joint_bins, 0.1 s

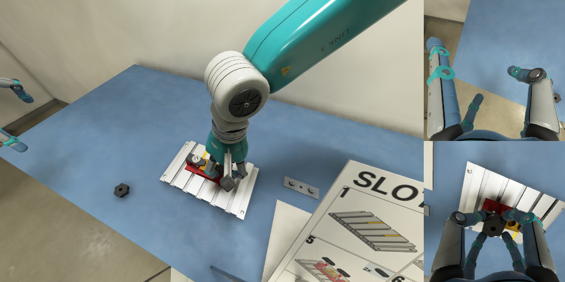R joints 76 19 -110 96 -110 55 -114, 326 -57 82, 0 -1 -100, 82 57 0, 42, tips 0 -28 123, 28 0 123, 0 27 123, -27 0 123. L joints 37 76 -61 124 -142 66 7, 428 372 214, 48 11 -87, 45 -88 14, 61, tips 0 37 123, 92 0 112, 0 -37 123, -96 0 109. Torso joints 644. Base. Head -6 52. Camera 151 -8 411, 61 -6 -79, -10 -99 0

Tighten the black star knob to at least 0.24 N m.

132 126 123 127 132 123 91 81 128 130 128 126 128 128 128 127 128 130 128 128 128 128 128 128 128 128 128 125 128 128 128 128 128 128 128 128 128 128 128 128 128 128 128 128 128 128
